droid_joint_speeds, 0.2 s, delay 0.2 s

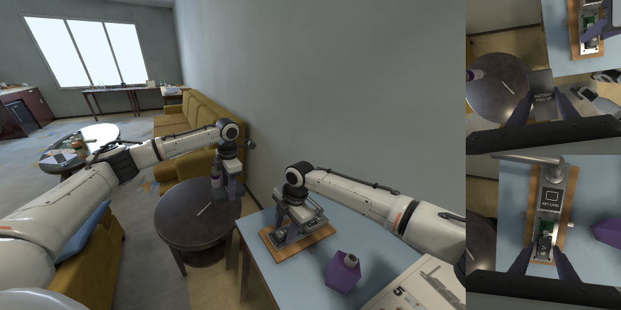R joints 85 -1 -101 57 92 -78 99, 528 25 55, 0 0 -100, -65 -76 0, 52. L joints 79 39 -74 80 80 -97 -1, 543 252 138, 0 0 -100, -64 -76 0, 55. Torso joints 382. Base. Camera 151 40 574, 77 38 -52, 44 -90 0

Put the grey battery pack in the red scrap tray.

[0.00, 0.02, 0.00, 0.04, -0.01, 0.00, 0.02, 1.00, 0.00, 0.00, 0.00, 0.00, 0.00, 0.00, 0.00, 0.65, 0.000, 0.000, 0.000, 0.00]
